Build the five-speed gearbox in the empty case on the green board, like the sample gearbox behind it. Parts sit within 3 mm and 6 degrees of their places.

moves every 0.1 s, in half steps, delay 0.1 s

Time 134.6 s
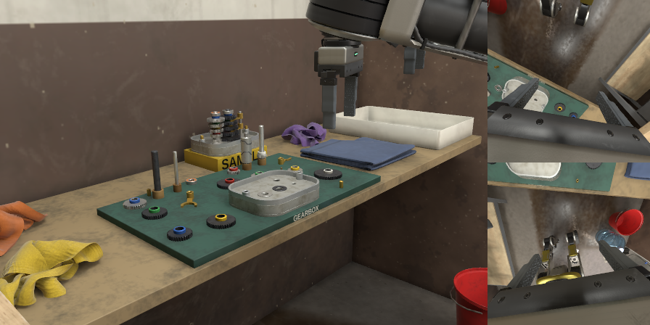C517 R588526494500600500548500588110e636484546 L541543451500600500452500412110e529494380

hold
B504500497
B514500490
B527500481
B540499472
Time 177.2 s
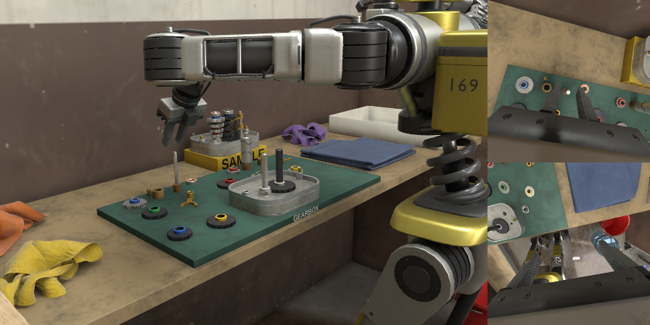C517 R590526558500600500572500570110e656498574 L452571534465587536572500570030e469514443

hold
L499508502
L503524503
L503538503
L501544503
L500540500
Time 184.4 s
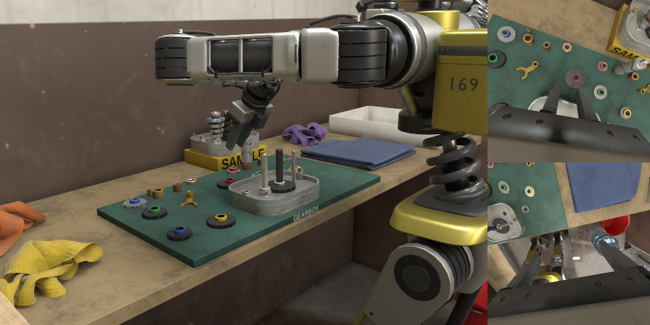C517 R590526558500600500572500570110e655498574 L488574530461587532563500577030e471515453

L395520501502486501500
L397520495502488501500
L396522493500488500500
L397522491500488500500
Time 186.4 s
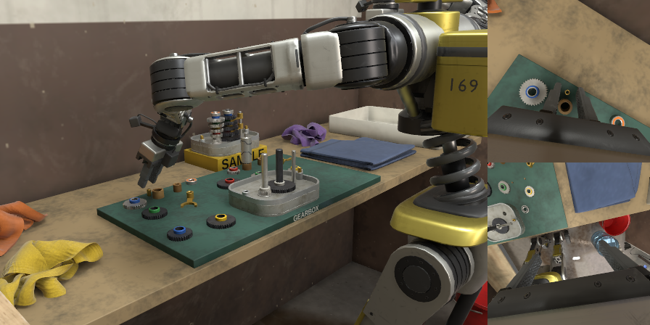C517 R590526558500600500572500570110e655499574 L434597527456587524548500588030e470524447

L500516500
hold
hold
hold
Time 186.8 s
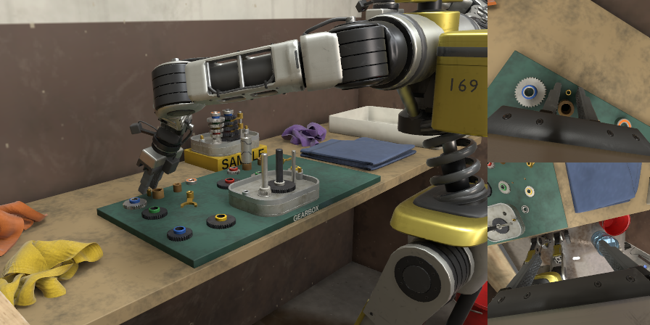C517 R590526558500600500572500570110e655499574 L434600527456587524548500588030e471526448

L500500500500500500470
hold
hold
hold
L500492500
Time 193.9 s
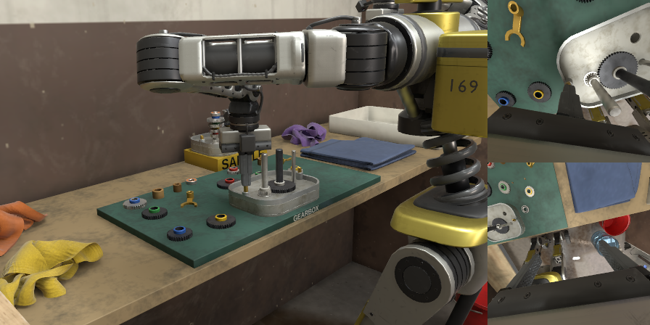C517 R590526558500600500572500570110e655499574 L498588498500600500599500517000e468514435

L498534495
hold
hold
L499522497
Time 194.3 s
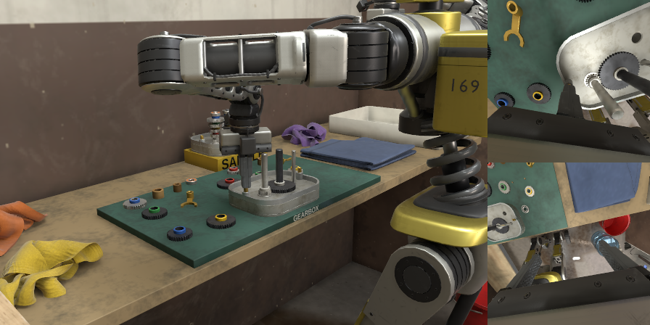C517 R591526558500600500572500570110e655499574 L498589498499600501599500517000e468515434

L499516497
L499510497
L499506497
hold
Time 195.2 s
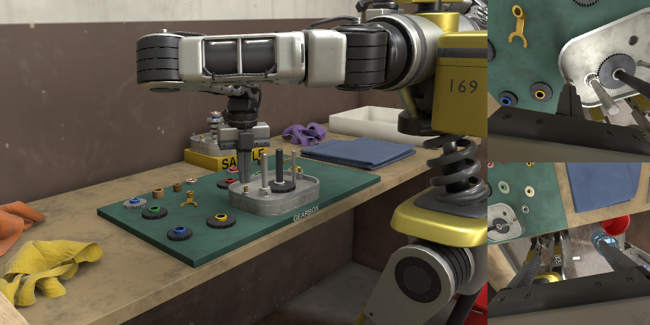C517 R590526558500600500572500570110e655499574 L497585499500600501598500518016e468514434

L443486555519480505500e499492497
L444498558523476507500
L453504557524472509500
L463506557524472509500
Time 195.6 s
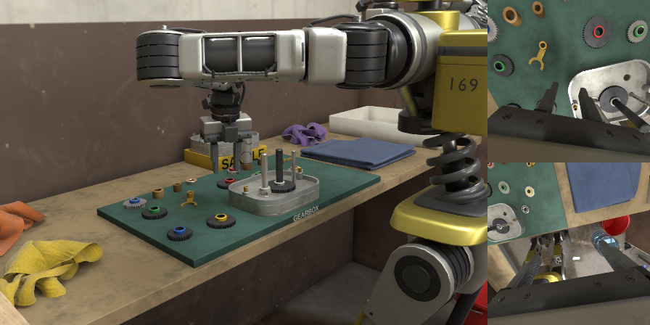C517 R590526558500600500572500570110e655499574 L485583510495599514594500533040e468513434

L475504559524472511500
L483504562524472511500
L494504566523472513500
L504506568520472514500
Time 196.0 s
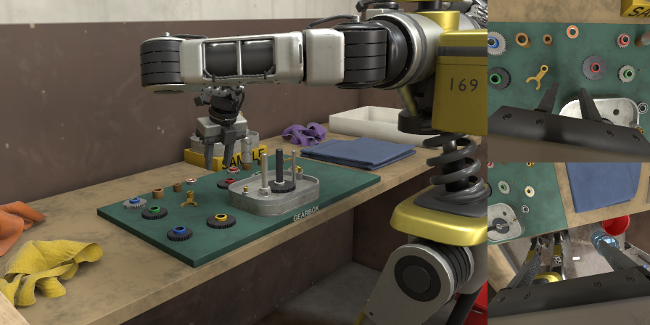C517 R590526558500600500572500570110e655499574 L480584523483594529585500552040e468516439

L517508575520472516500e515516572
L522512577518474513500e523518581
L522522566512482509500e524522571
L516530547505490504500e522520555
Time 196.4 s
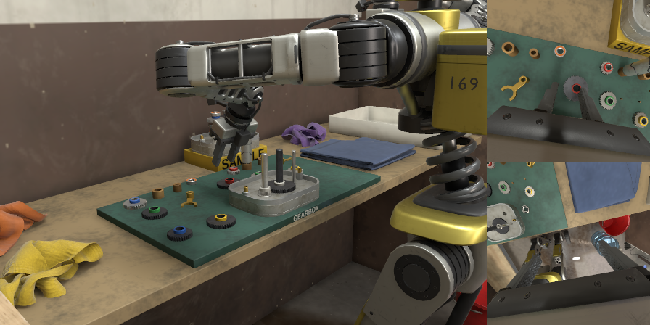C517 R590526558500600500572500570110e655498574 L484586539468587536574500567040e471519454

L510526525501496503500e514516531
L503514510
hold
L500502500
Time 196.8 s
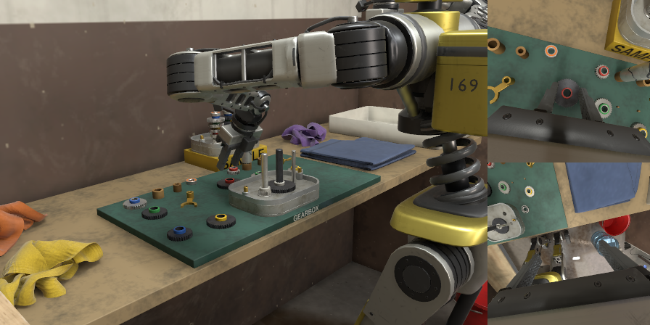C517 R590526558500600500572500570110e655499574 L485591543465587536572500570040e475523461

hold
hold
L503514499
L503528499
L503538499
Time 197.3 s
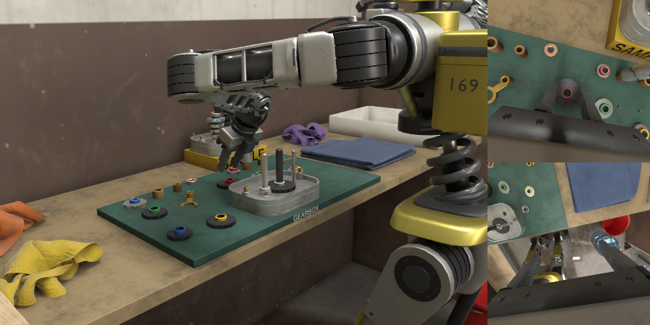C517 R590526558500600500572500570110e655499574 L486593543465587536572500570040e475523461

L502538501
L502530501
L500516500
hold
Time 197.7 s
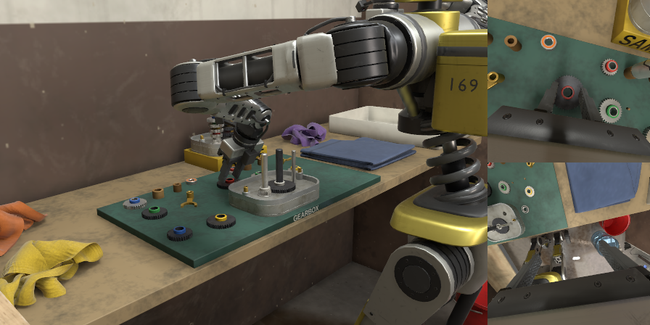C517 R590526558500600500572500570110e655499574 L486599543465587536572500570040e476528462

L500502500
hold
hold
L500500500500500500460
hold
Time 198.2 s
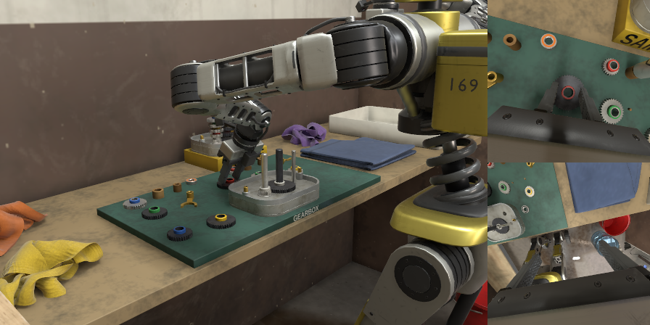C517 R590526558500600500572500570110e655499574 L486600543465587536572500570034e476528462

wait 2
L500496500
L500482500
L500462500
L503434497
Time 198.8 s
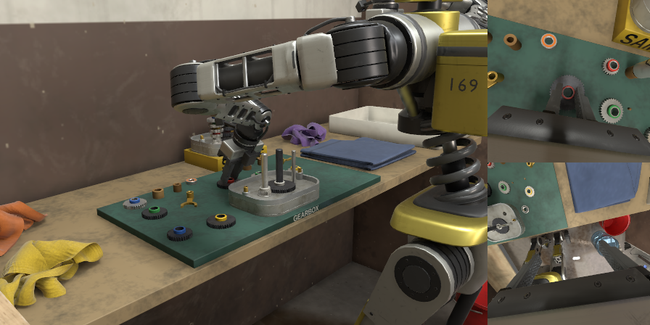C517 R590526558500600500572500570110e655499574 L486599543465587536572500570024e476528462

L510416491e488450491
L520404482
L533404470500498500500
L547414456
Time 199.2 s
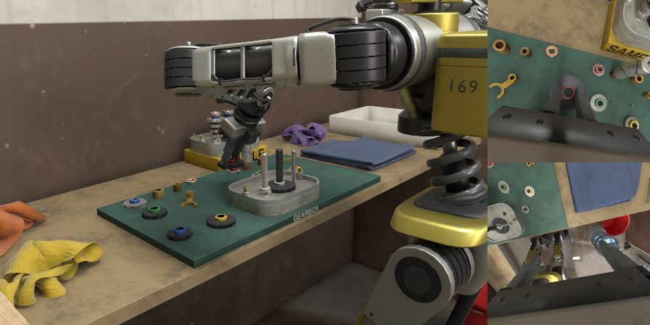C517 R590526558500600500572500570110e655499574 L488583541465587536572500570024e474519460

L559428445
L569448436
L575462432e501474498
Re503492497 L576474428
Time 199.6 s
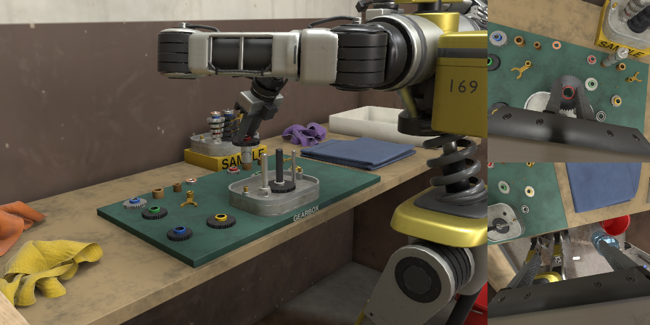C517 R590526558500600500572500570110e655499574 L500567530465586536571500570024e472511457

L573482431
L559498445
L542512462
L522514481
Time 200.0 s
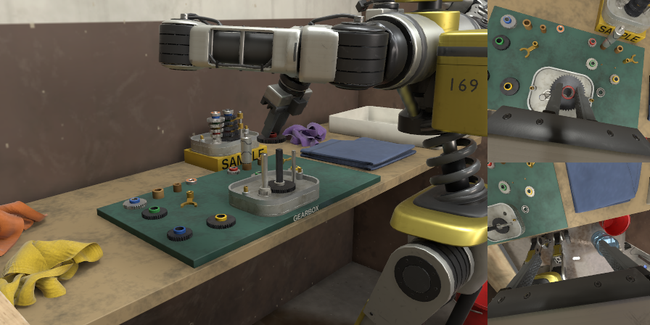C517 R590526558500600500572500570110e656498574 L514564517465586536571500570024e473508459

L509510493
hold
hold
hold
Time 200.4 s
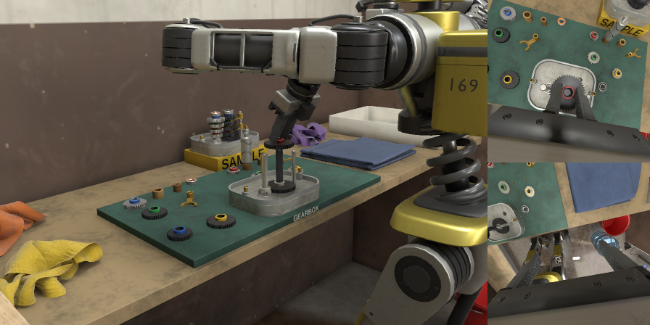C517 R590526558500600500572500570110e656498574 L517566514465587536571500570024e474510460

L500506500
L502514501
L502522501
L500528500
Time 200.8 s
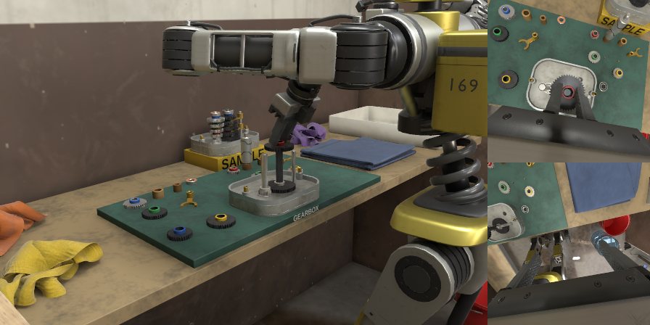C517 R590526558500600500572500570110e656498574 L518568514465587536571500570024e474511461

L501542498
L501554498
L501560498
L500556500
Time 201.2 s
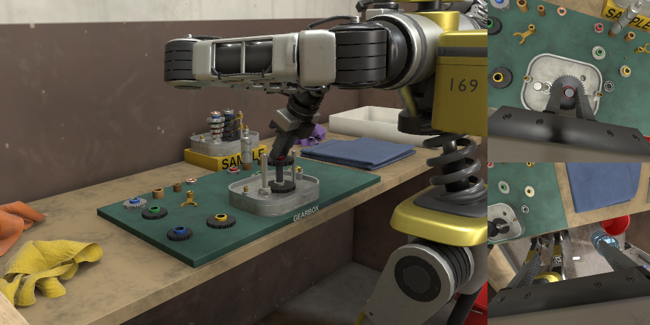C517 R590526558500600500572500570110e656498574 L518578514465587536571500570024e474517461

L500542500
L503528499e501510503
L502518501
L500514500
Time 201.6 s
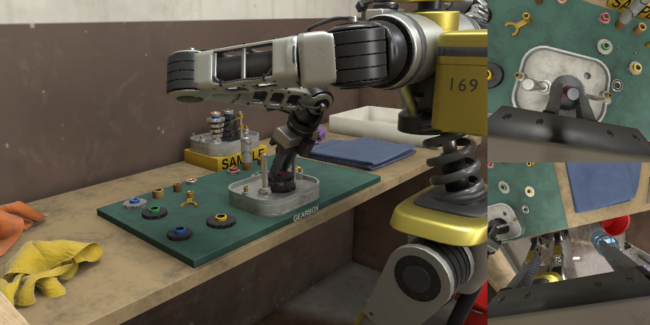C517 R590526558500600500572500570110e656498574 L518587514465587536571500570024e475522462

L500508500
hold
L501500498
hold
L500500500500500500510
L500500500500500500508
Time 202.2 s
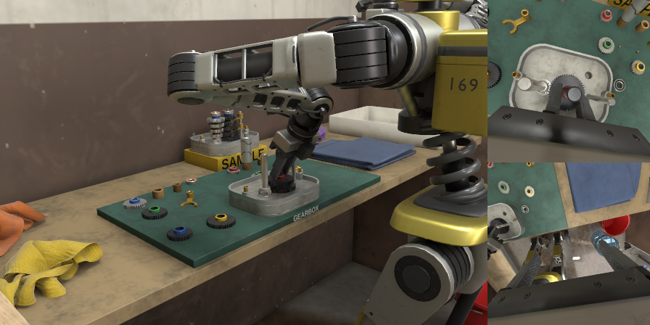C517 R590526558500600500572500570110e656498574 L518588514465586536571500570024e475523462

hold
hold
L500498500
L500480500
L500458500
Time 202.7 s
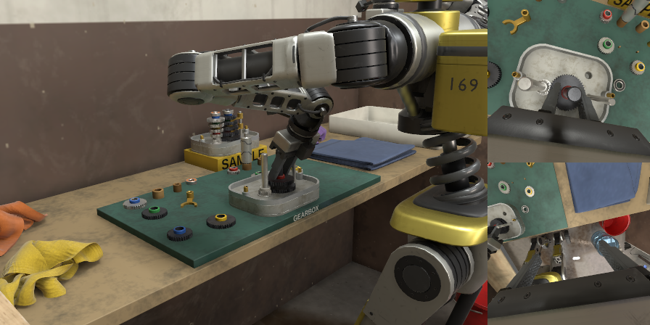C517 R590526558500600500572500570110e656498574 L518588514465586536571500570032e475523462

L500432500
L500416500e496448499
L497422501e493448495
L492440505
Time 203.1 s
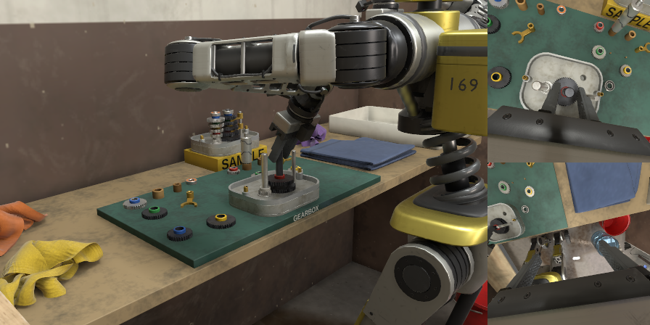C517 R590526558500600500572500570110e656498574 L518575514465586536571500570032e474516461

L471464521500502500500
L446484540
L430506555500506500500
L423522561500508500500
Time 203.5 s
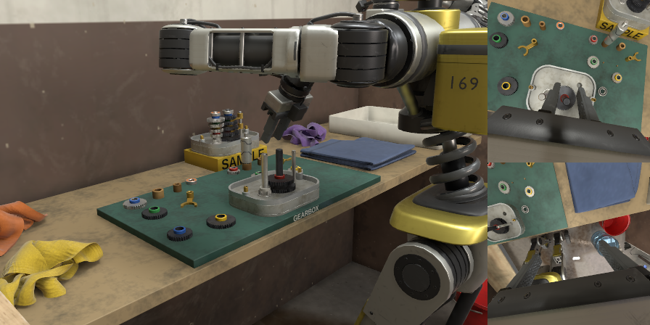C517 R590526558500600500572500570110e656498574 L512566518465587536572500569032e472510457

L423532567500510500500
L429536576500510500500e499514504
L442538585500512500500e508512524
L457536591502512501500e516516542
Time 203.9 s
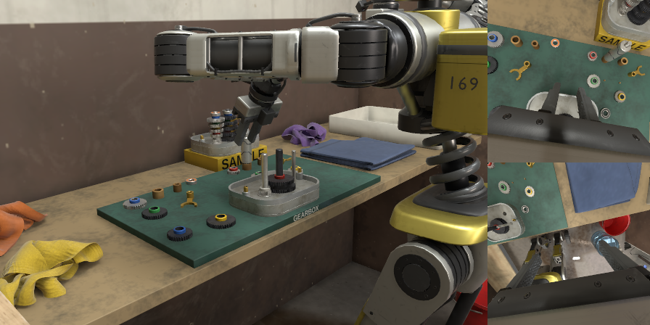C517 R590526558500600500572500570110e656498574 L496572533468587538576500565032e471513454

L472534596502512501500
L483536601502512501500
L491540603500510500500
L497542599500508500500
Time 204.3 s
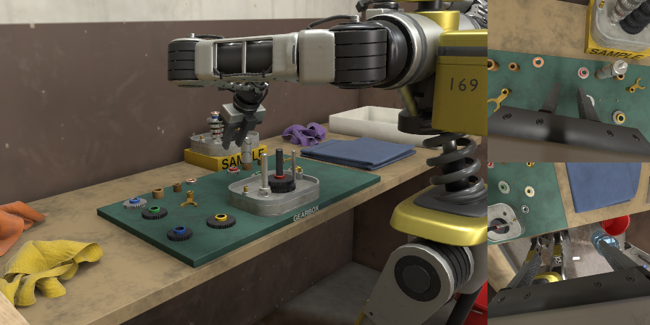C517 R590526558500600500572500570110e656498574 L489579553471587541581500558032e476517466

L500544579502506501500
L503542555502504501500
L502532529
L503518510
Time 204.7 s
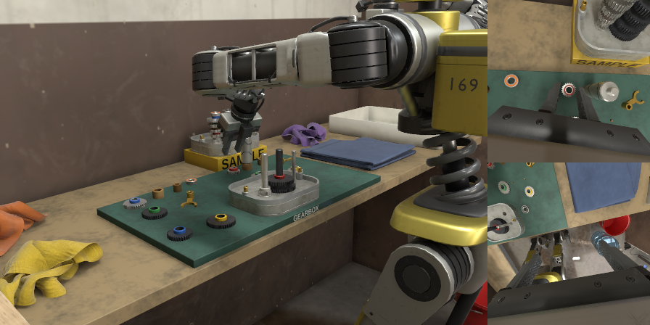C517 R590526558500600500572500570110e656498574 L488588569473587542584500555032e485524478

L501508503
hold
hold
hold
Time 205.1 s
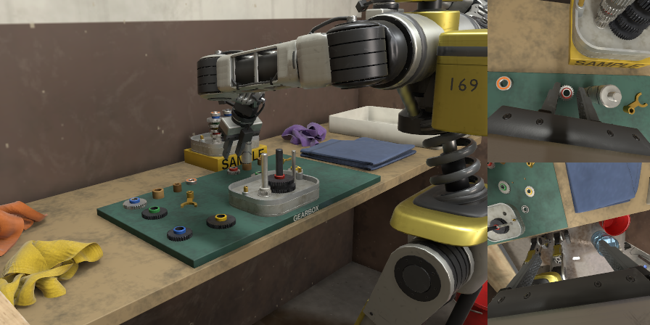C517 R590526558500600500572500570110e656498574 L488591571473587542584500554032e487525480

L503512499
L503526499
L503538499
L500538500
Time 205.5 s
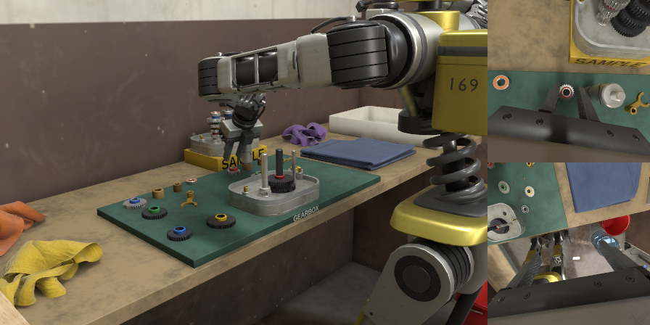C517 R590526558500600500572500570110e656498574 L488593571473587542584500554032e487527480

L500530500
L500516500
L500506500
hold
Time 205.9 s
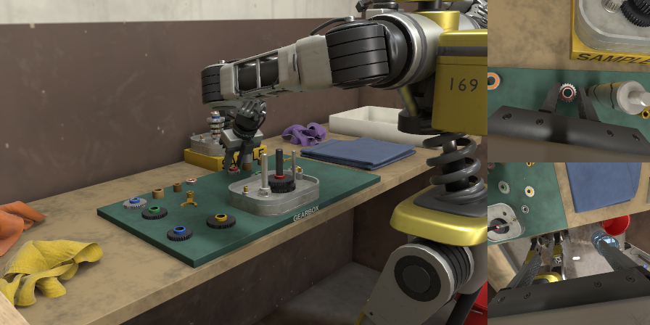C517 R590526558500600500572500570110e656498574 L488599571473587542584500554032e489530480

hold
L500500500500500500468
hold
hold
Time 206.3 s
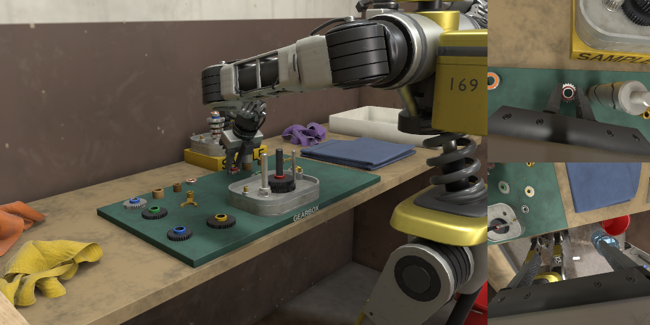C517 R590526558500600500572500570110e656498574 L488600571473587542584500554024e489530480

hold
L501492498
L501478498
L505460487
L511450466500496500500
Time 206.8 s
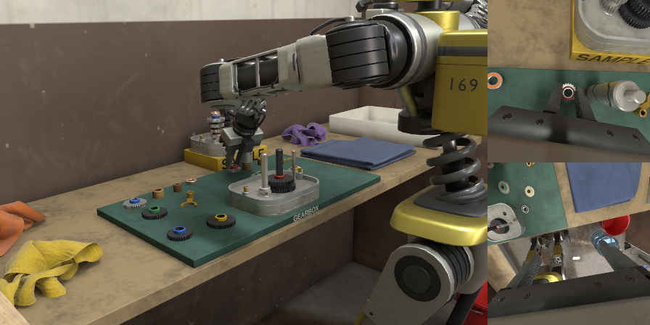C517 R590526558500600500572500570110e656498574 L489597570473587542584500554024e488529480

L516446442500492500500e462458464
L521448427500486500500
L523450417498482499500
L524452413498478499500
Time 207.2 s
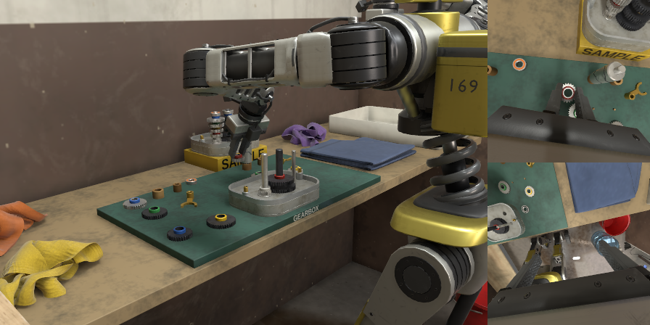C517 R590526558500600500572500570110e656498574 L493586558470586541580500560024e481522473

L524454413500474500500
L525458411500472500500
L525460411498472499500
L525460411498472499500
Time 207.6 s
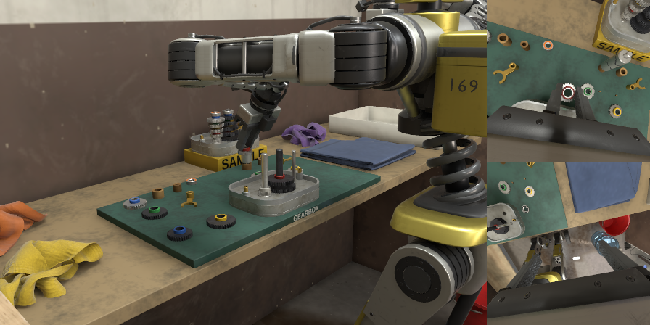C517 R590526558500600500572500570110e656498574 L497577541464586536570499572024e475517464

L528460410498474499500e488478476
L528462408498476499500e490476475
L526466409500480500500e492480476
L525472411500484500500
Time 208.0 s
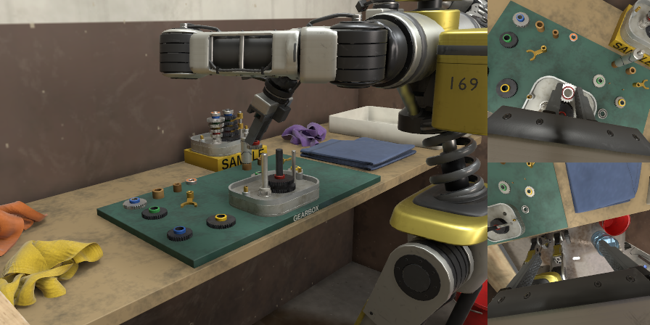C517 R590526558500600500572500570110e656498574 L503569522459587528555499583024e473512458

L522482425498488499500
L518496442
L511504466
L504506484
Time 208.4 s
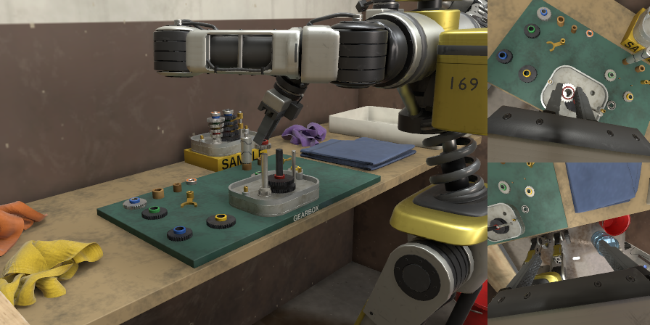C517 R590526558500600500572500570110e656498574 L508565506456587525548499588024e471511454

L501506496
hold
hold
hold
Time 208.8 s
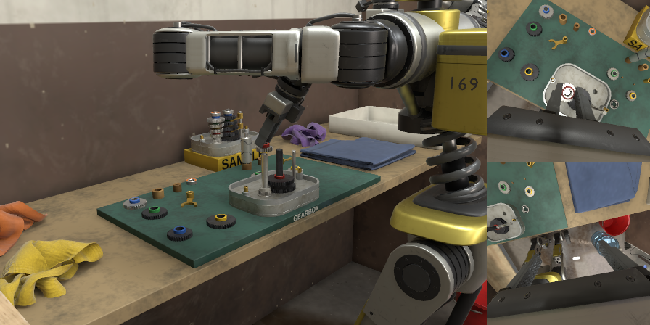C517 R590526558500600500572500570110e656498574 L508566505457587524548500588024e471512453

L500506500
L499514502
L499524502
L500530500
L500544500
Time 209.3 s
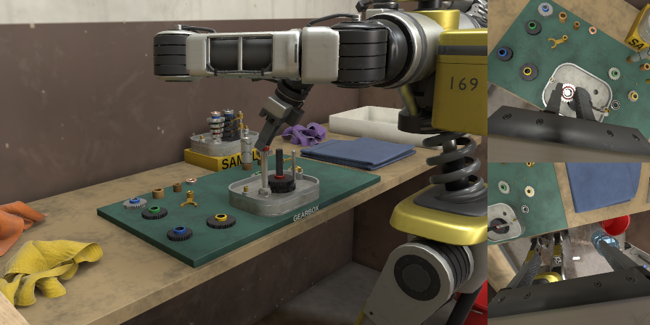C517 R590526558500600500572500570110e656498574 L508569505457587524548500588024e471513453

L500554500e504526506
L501560498
L501556498
L501542498
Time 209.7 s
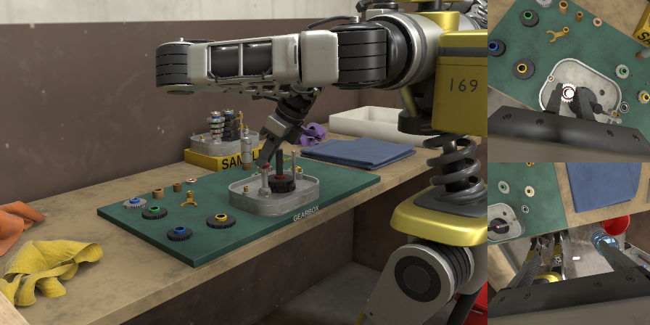C517 R590526558500600500572500570110e656498574 L508578505456587524548500588024e471519454

L500528500
L500520500
L500518500
hold
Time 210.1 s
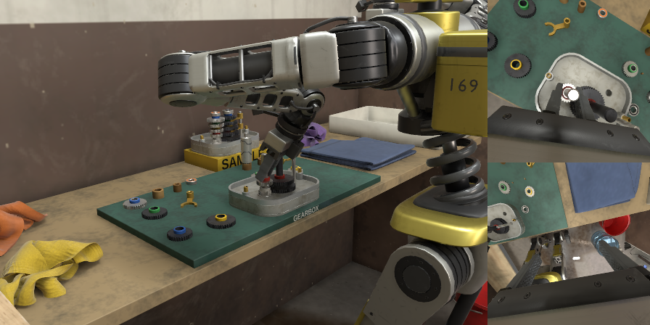C517 R590526558500600500572500570110e656498574 L508587505457587524548500588024e472523454

hold
hold
L500500500500500500510
L500500500500500500508
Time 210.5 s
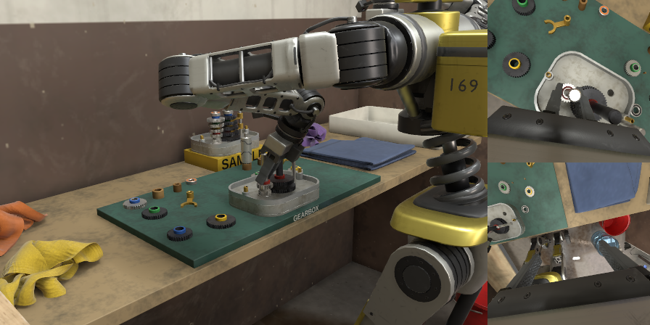C517 R590526558500600500572500570110e656498574 L508588505457587524548500588024e472524454

hold
hold
L500490500
L500472500
